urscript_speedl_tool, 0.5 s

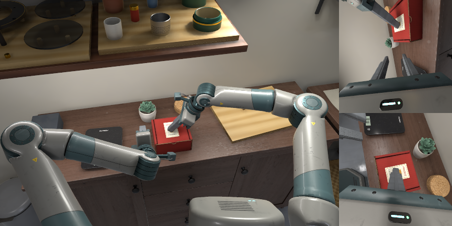R 0 870 750, -50 86 12, 19 -3 98, 0. L -108 803 658, -13 50 86, 8 87 -49, 51. Base. Camera 961, -1 72 70, 100 1 0

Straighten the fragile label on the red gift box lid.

speedl(in_tool([-0.002, -0.027, -0.015, 0.00, 0.00, 0.00]), a=5) # right
rq_move(250) # right
speedl(in_tool([0.000, 0.000, 0.001, 0.00, 0.00, 0.00]), a=5) # left
rq_move(154) # left
set_base([0.000, 0.000, 0.000])
